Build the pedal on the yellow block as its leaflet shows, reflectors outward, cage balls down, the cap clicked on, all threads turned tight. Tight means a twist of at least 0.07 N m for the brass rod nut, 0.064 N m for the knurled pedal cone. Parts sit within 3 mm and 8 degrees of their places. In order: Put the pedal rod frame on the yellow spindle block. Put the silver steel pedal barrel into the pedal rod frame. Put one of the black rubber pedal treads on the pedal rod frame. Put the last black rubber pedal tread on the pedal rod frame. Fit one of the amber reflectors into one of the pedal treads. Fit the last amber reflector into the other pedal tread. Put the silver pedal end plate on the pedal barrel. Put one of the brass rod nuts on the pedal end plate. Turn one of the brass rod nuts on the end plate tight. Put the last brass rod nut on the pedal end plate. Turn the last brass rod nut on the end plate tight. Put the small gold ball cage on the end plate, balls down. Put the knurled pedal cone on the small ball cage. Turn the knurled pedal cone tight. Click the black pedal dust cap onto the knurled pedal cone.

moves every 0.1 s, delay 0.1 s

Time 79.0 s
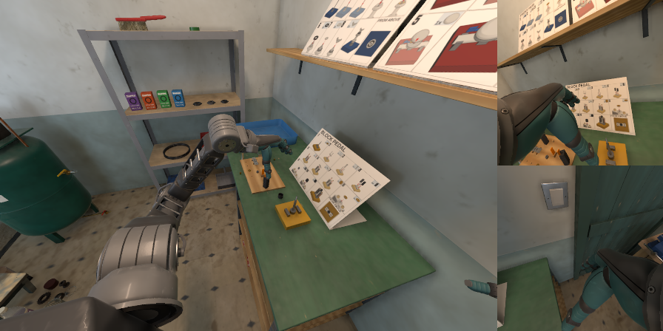C539 R603578265489587548584534457096t515488623i521606624m504606625r487607622e566550167 L526580359543590499437530429096t515512623i521394624m504394625r487393622e432616347 E575539

hold
R501498490500501498500
R502494474500504496500
R503491459500506494500
R503490452499506492500
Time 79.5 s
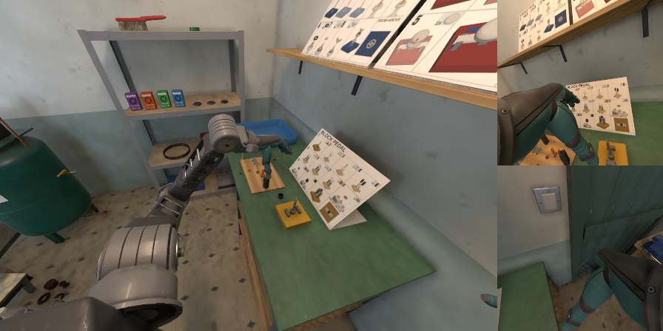C539 R604577257495587548583531454096t515488623i521606624m504606625r487607622e566549162 L526580359543590499437530429096t515512623i521394624m504394625r487393622e432616347 E575539

R503490449499506492500
R503489448499507492500
R503489448499507492500
R503489449499507492500
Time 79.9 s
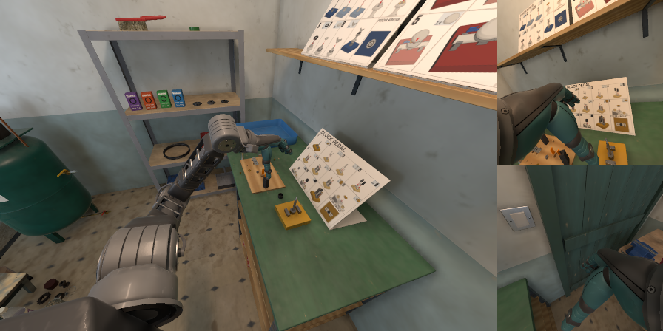C539 R605572235511588547581520445096t515488623i521606624m504606625r487607622e563548142 L526581359543590499437530429096t515512623i521394624m504394625r487393622e432616347 E575539

R504489449499507492500
R504490449500507492500
R504490449500507492500
R503489449499507492500
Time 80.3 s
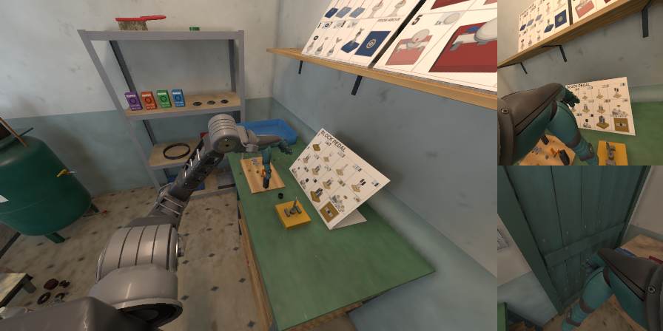C539 R607567209528585545576508436096t515488623i521606624m504606625r487607622e554550120 L526581359543590499437530429096t515512623i521394624m504394625r487393622e432616347 E575539

R503490452499507492500
R503492458499506493500
R502494472499504496500
R501497488
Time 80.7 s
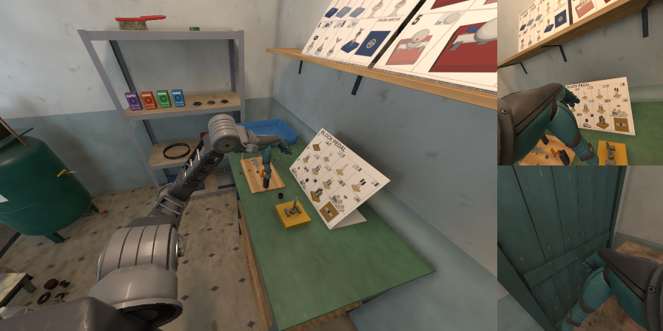C539 R609563192540582541571501430096t515488623i521606624m504606625r487607622e547553110 L526581359543590499437530429096t515512623i521394624m504394625r487393622e432616347 E575539

R500500498500501500500
hold
hold
B500503500
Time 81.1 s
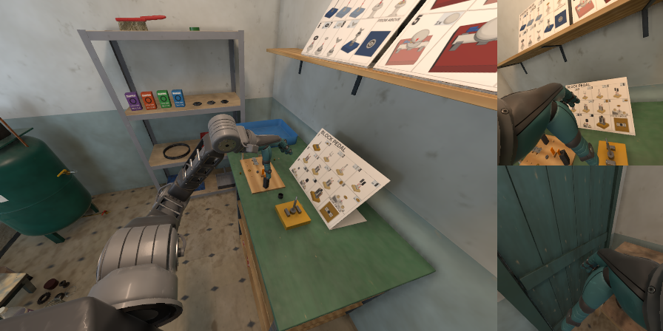C539 R609563191541582541570500429096t515488623i521606624m504606625r487607622e545554108 L526580359543590499437530429096t515512623i521394624m504394625r487393622e432616347 E575539

B500510500
B500519500
B500529500
R500500502 B500538500
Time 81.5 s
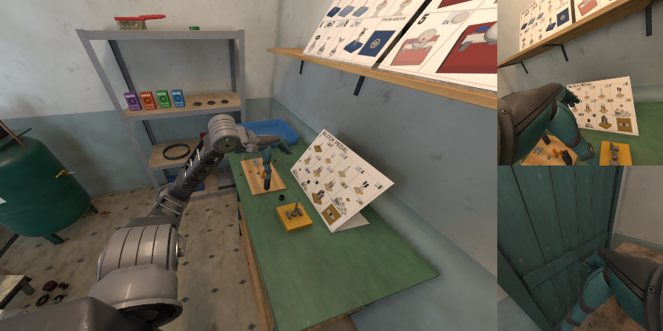C539 R609563191540582540570500429096t515488623i521606624m504606625r487607622e546554107 L526581359543590499437530429096t515512623i521394624m504394625r487393622e433616346 E575539

B500546500
B500552499
B500558499
B500563500
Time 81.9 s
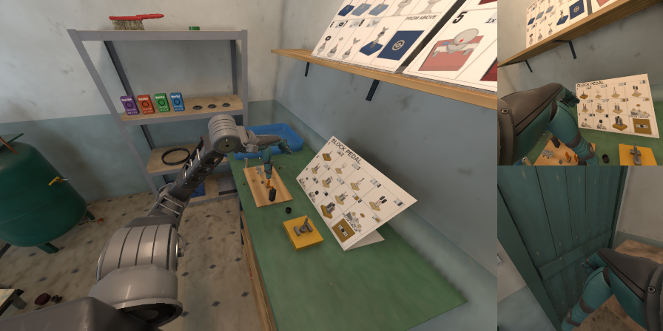C539 R609563191540582540570500429096t515488623i521606624m504606625r487607622e545554108 L526581359543590499437530429096t515512623i521394624m504394625r487393622e432616347 E575539

B500566500
B500568500
B501568499
B501567499
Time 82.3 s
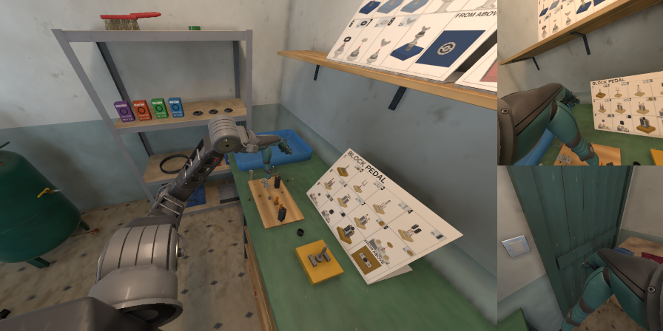C539 R609563191540582540570500429096t515488623i521606624m504606625r487607622e546554104 L526581359543590499437530429096t515512623i521394624m504394625r487393622e433616343 E575539

B499565500
B499561500
B501556500
B501550499
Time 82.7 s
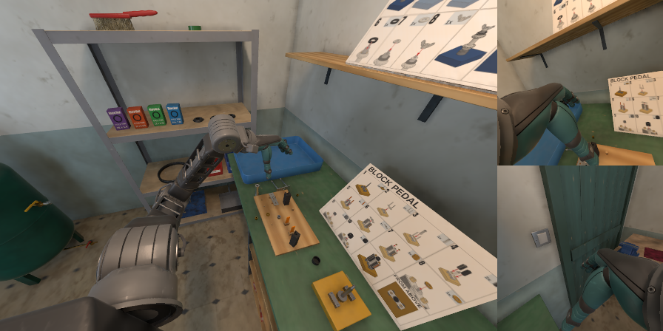C539 R609563191540582540570500429096t515488623i521606624m504606625r487607622e547554105 L526580359543590499437530429096t515512623i521394624m504394625r487393622e433616344 E575539

B499543499
B499535500
B500526500
B501516500
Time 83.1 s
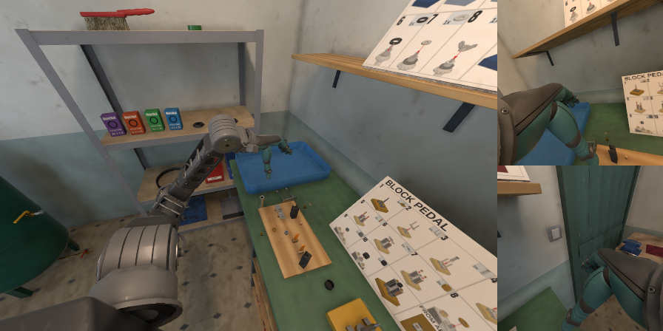C539 R609563191540582540570500429096t515488623i521606624m504606625r487607622e546554108 L526580359543590499437530429096t515512623i521394624m504394625r487393622e433616347 E575539

B500507500
hold
hold
hold
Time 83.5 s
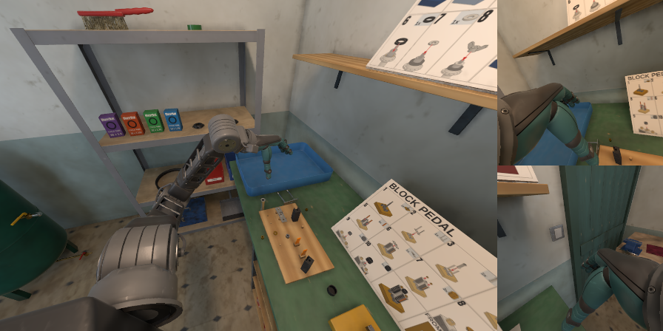C539 R609563191540582540570500429096t515488623i521606624m504606625r487607622e546554108 L526581359543590499437530429096t515512623i521394624m504394625r487393622e433616347 E575539

hold
hold
hold
hold
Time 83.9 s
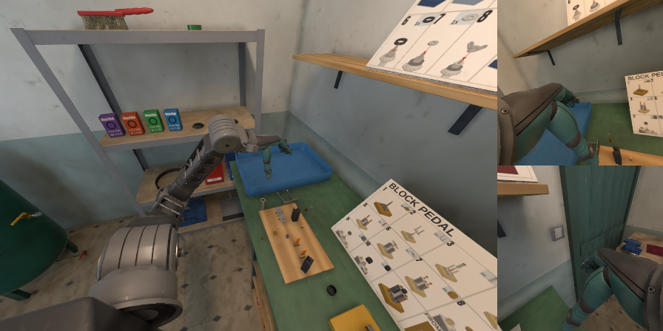C539 R609563191540582540570500429096t515488623i521606624m504606625r487607622e546554108 L526581359543590499437530429096t515512623i521394624m504394625r487393622e432616347 E575539

hold
R500497500e500497500 L500497500e500497500
R500491500e500491500 L500491500e500491500
R500484500e500484500 L500484500e500484500
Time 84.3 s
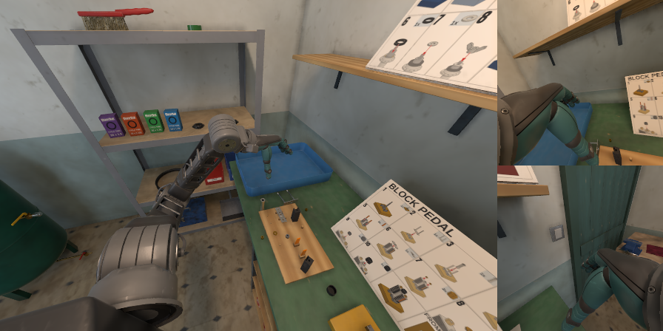C539 R609563191540582540570500429096t515488623i521606624m504606625r487607622e546554108 L526580359543590499437530429096t515512623i521394624m504394625r487393622e432616347 E575539

R500479500e500480500 L500479500e500479501
R500474500e500478501 L500474500e502475503
R500475500e501478501 L500475500e502476503
R500478500e500479500 L500478500e501479501
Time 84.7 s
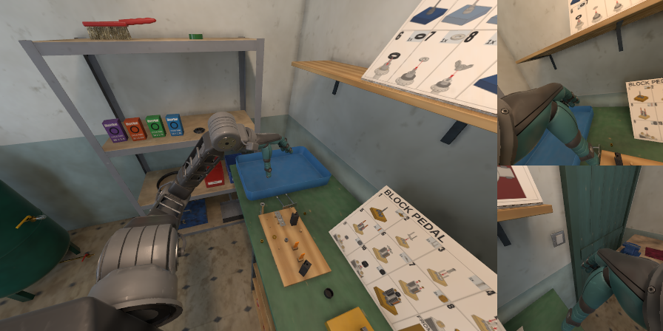C539 R609561191540582540570500429096t515488623i521606624m504606625r487607622e546553108 L526579359543590499437530429096t515512623i521394624m504394625r487393622e433614348 E575539

R500482500e500481500 L500482500e500481499
R500482500e500481500 L500482500e499481499
R500481500e500480500 L500481500e500481499
R500479500e500479500 L500479500e500479500
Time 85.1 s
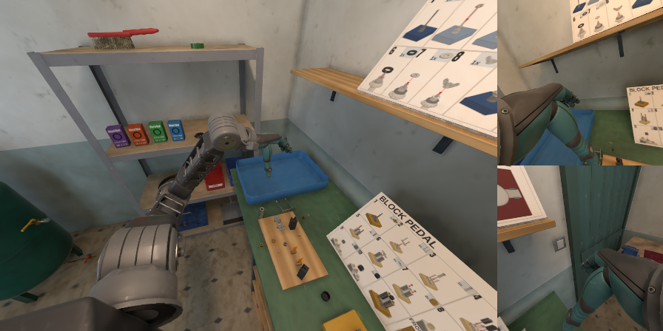C539 R609561191540582540570500429096t515488623i521606624m504606625r487607622e546554108 L526579359543590499437530429096t515512623i521394624m504394625r487393622e433615348 E575539

R500480500e500479500 L500479500e500479500
R500479500e500479500 L500479500e500479500
R500479500e500479500 L500480500e500480500
R500480500e500480500 L500480500e500480500
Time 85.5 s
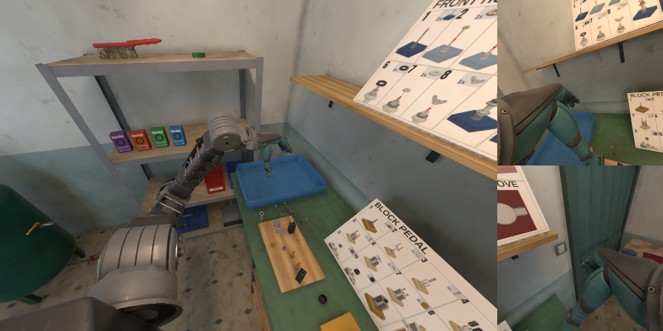C539 R609561191540582540570500429096t515488623i521606624m504606625r487607622e546553108 L526579359543590499437530429096t515512623i521394624m504394625r487393622e433614348 E575539

R500484500e500482499 L500483500e499483498
R500489500e499485498 L500489500e498488496
Le498495497
hold
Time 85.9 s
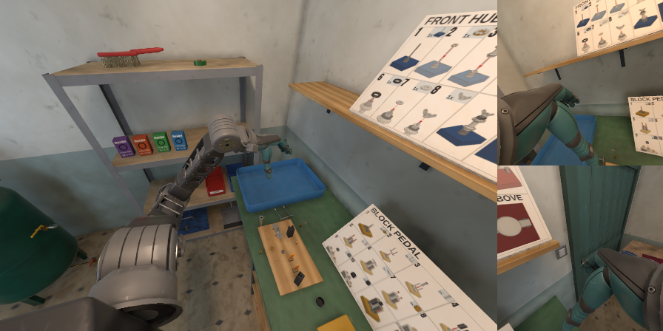C539 R609563191540582540570500429096t515488623i521606624m504606625r487607622e545553108 L526581359543590499437530429096t515512623i521394624m504394625r487393622e432616347 E575539

R500500500
hold
hold
E497502
E480511
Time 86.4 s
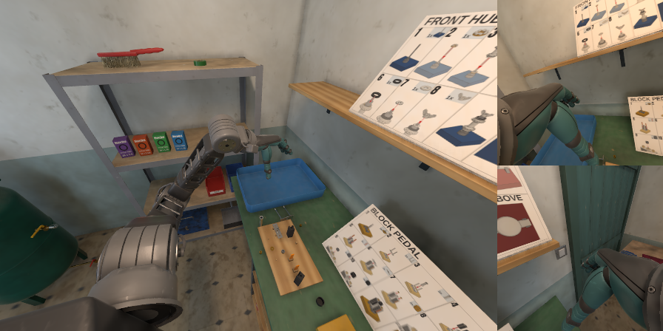C539 R609563191540582541571500429096t515488623i521606624m504606625r487607622e546553108 L525580359543590499437530428096t515512623i521394624m504394625r487393622e432616347 E575539

E450528
E416547
E390562
E378569
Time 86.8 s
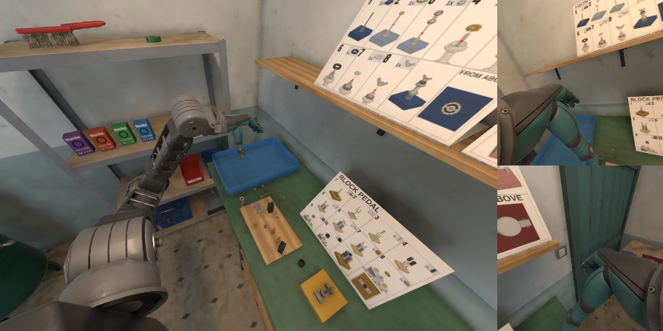C546 R615560219530582549585500447096t515488623i521606624m504606625r487607622e572551123 L495578363542590509455530416096t515512623i521394624m504394625r487393622e407613330 E562546

E383566
E405554
E440534
hold
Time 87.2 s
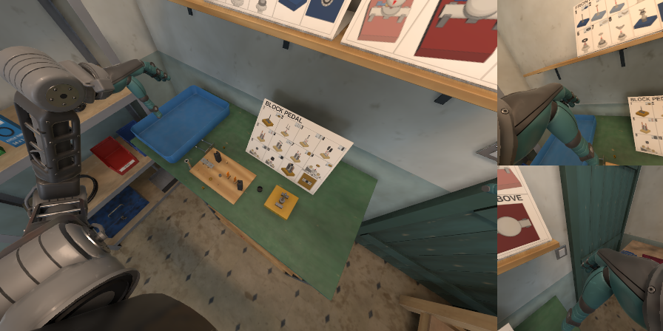C562 R607556281503582557600500495096t515488623i521606624m504606625r487607622e616546177 L432573349532590529501530405096t515512623i521394624m504394625r487393622e371608277 E533563

hold
hold
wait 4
Li499500500m500505500r500501500
Li497500500m500529496r500518501
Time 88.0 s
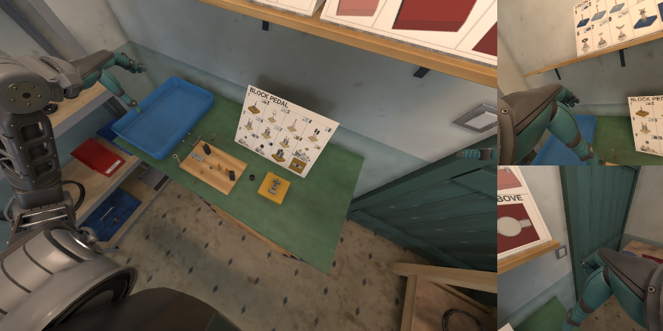C564 R605555285501582557600500499096t515488623i521606624m504606625r487607622e618546181 L428573347531590530505530405096t515512623i521394624m504394625r487393622e370608273 E531564

Li496500500m501553477r501547490
Li495500500m502552460r502562461
Lm502530456r502543450
Lm501510472r502517458
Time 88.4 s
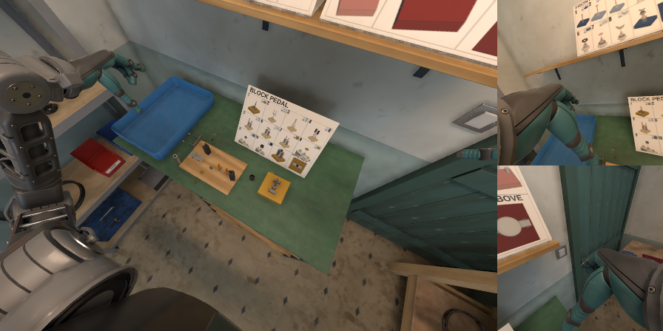C564 R605555285501582557600500499096t515488623i521606624m504606625r487607622e618546181 L428573347531590530505530405076t515512623i517395624m505447603r488443609e370608273 E531564

Lm500501489
Lm500501497r500500493
Lm500500499r500500498
L500504502500501500500t500495501i500505501
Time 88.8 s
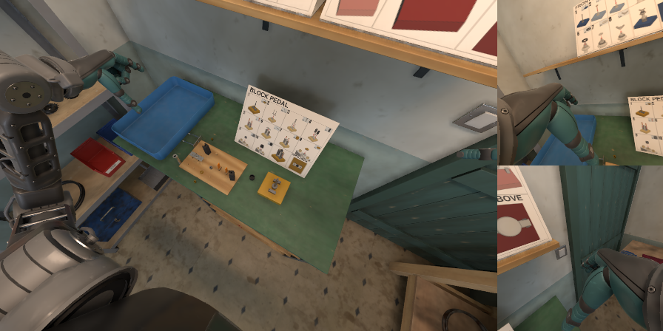C564 R605555285501582557600500499096t515488623i521606624m504606625r487607622e618546181 L428573347531590530505530405072t515512623i515395624m506456575r490460567e370608273 E531564

L500518508498503499500
L500533514496505499500t500496501i500503501
L500545518495507498500
L500552521495508498500
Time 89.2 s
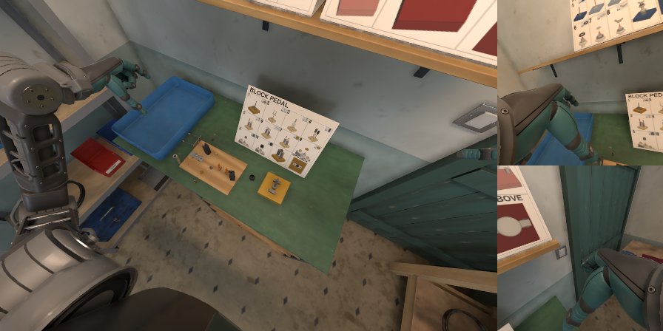C564 R605555285501582557600500499096t515488623i521606624m504606625r487607622e618546181 L428583351534591524500526403065t515507624i515399625m506456574r490460566e372614268 E531564

L500555523495509498500
L500555523495509498500e505509488
L500555523495508498500
L499554523495508498500
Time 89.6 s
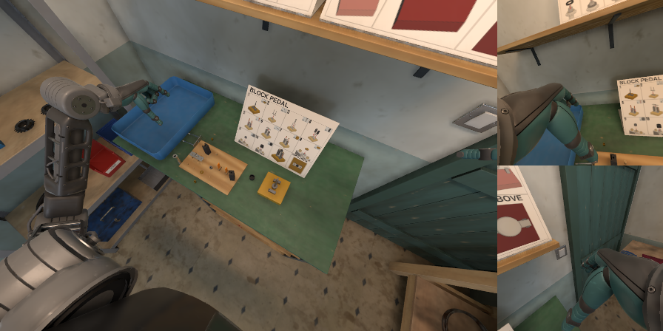C564 R605556285501582557600500499096t515488623i521606624m504606625r487607622e618546181 L428604359539591513489519402065t515507624i515399625m506456574r490460566e374619263 E531564

L500554523495508498500
L500554523495508498500
L500555523494509498500
L500555523495509498500
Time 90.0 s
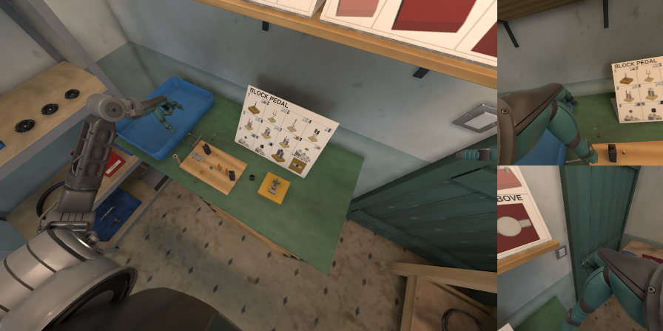C564 R605556285501582557600500499096t515488623i521606624m504606625r487607622e618546181 L428628369542591501477512403065t515507624i515399625m506456574r490460566e376620265 E531564

L499554523495508498500
L500554522495508498500
L500552522495508499500
L500548519496507499500
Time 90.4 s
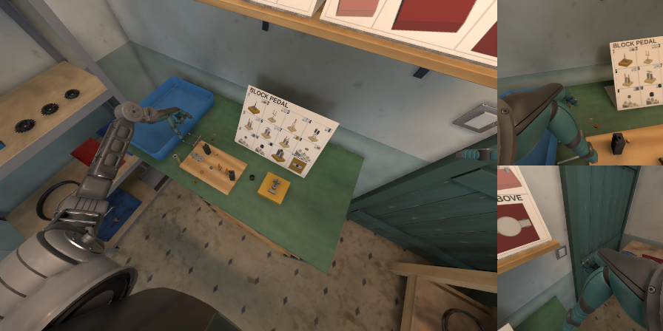C564 R605556285501582557600500499096t515488623i521606624m504606625r487607622e618546181 L428652378545589487464504407065t515507624i515399625m506456574r490460566e382621275 E531564

L499542514497504499500
L499536508498502500500
L500531504
L500524501
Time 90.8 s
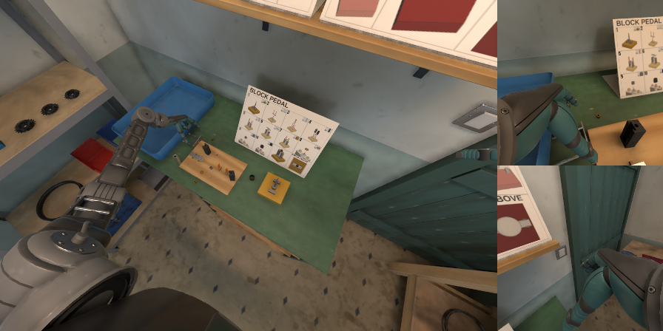C564 R605556285501582557600500499096t515488623i521606624m504606625r487607622e618546181 L428673384545587478457500410065t515507624i515399625m506456574r490460566e393622285 E531564

L500513500
hold
hold
hold
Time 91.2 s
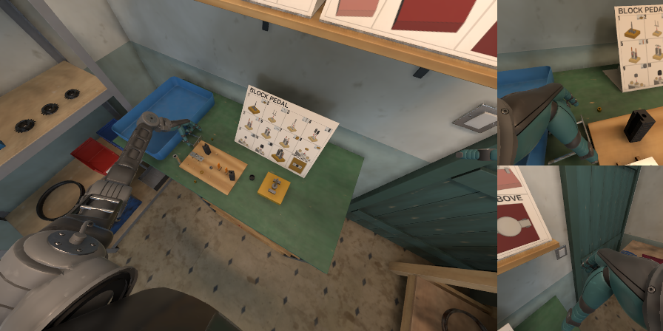C564 R605556285501582557600500499096t515488623i521606624m504606625r487607622e618546181 L429678384545587479457500410065t515507624i515399625m506456574r490460566e394623286 E531564

L502507498500501500500
L504514497
L504518497
L502518499
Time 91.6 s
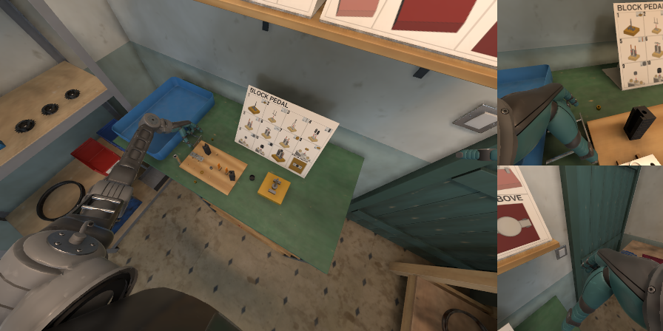C564 R605556285501582557600500499096t515488623i521606624m504606625r487607622e618546181 L429681384544587478456500410065t515507624i515399625m506456574r490460566e395624286 E531564

L501512500
hold
hold
L499500500
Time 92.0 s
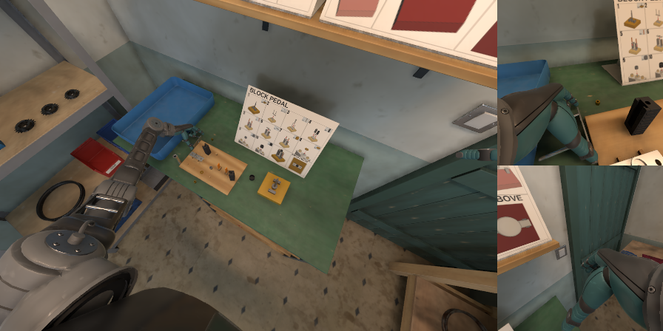C564 R605556285501582557600500499096t515488623i521606624m504606625r487607622e618546181 L430686383544587478456500410065t515507624i515399625m506456574r490460566e397625286 E531564

Lt500495500i500506500
hold
Lt500495500i500505500
Lt500496500i500505500
Lt500495500i500506500
Li500506500
Lt500496501
Lt500488501i500512501m500500497r500500497
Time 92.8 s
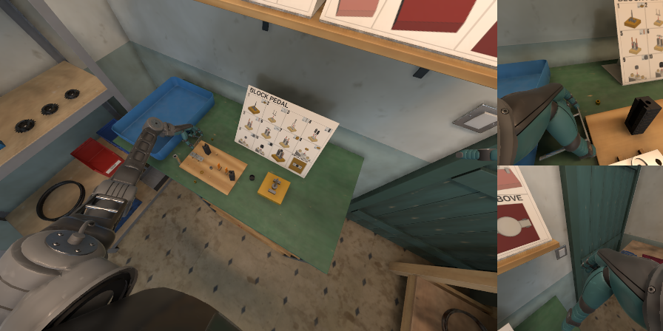C564 R605556285501582557600500499096t515488623i521606624m504606625r487607622e618546181 L430686383544587478456500410053t515500624i515409625m506456574r490460566e397624286 E531564

Lt501479500i501519500
Lt501478500i501521500m500500497r500500497
Lt501477500i502522500m500500497r500500497
Lm500500497r500500497
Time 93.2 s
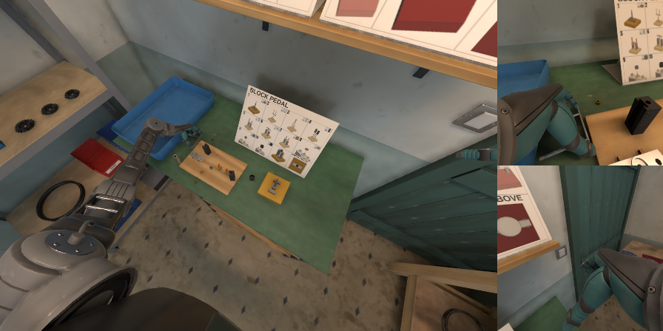C564 R605556285501582557600500499096t515488623i521606624m504606625r487607622e618546181 L430686383544587478456500410051t515499625i515409625m506456571r490460562e397624286 E531564

Lm500500497r500500497
Li501522499m500500497r500500497
hold
L500499500501500501500m500500497r500499498
